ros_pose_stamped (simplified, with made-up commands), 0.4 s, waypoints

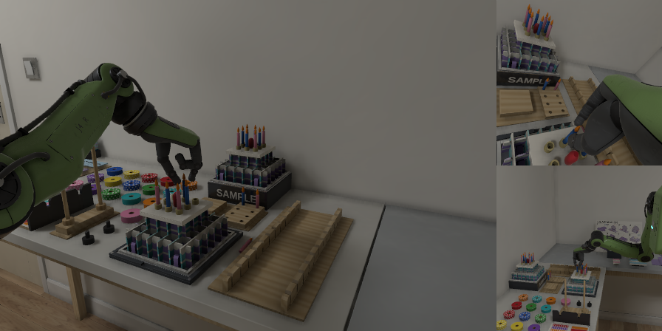R 456 -353 141, 14 -1 -99, 69 -71 11, 6, tips 15 32 124, 15 62 126, 6 44 70, -10 41 66. Base. Camera -100 -729 367, 88 37 -29, 39 -92 0
pose: {position: {x: 0.4561, y: -0.3529, z: 0.1413}, orientation: {x: 0.923, y: 0.378, z: 0.064, w: 0.034}}
gripper: {position: 0.0060}
thumb: {thumb_x: 0.0148, thumb_y: 0.0322, thumb_z: 0.1244}
index: {index_x: 0.0154, index_y: 0.0619, index_z: 0.1260}
middle: {middle_x: 0.0065, middle_y: 0.0444, middle_z: 0.0704}
ring: {ring_x: -0.0098, ring_y: 0.0405, ring_z: 0.0656}
base: {forward: 0.0000, left: 0.0000, turn_left: 0.000}

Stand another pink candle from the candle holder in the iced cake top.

pose: {position: {x: 0.4970, y: -0.3744, z: 0.1670}, orientation: {x: 0.923, y: 0.378, z: 0.063, w: 0.035}}
gripper: {position: 0.0063}
thumb: {thumb_x: 0.0149, thumb_y: 0.0320, thumb_z: 0.1245}
index: {index_x: 0.0153, index_y: 0.0619, index_z: 0.1259}
middle: {middle_x: 0.0065, middle_y: 0.0444, middle_z: 0.0724}
ring: {ring_x: -0.0098, ring_y: 0.0405, ring_z: 0.0660}
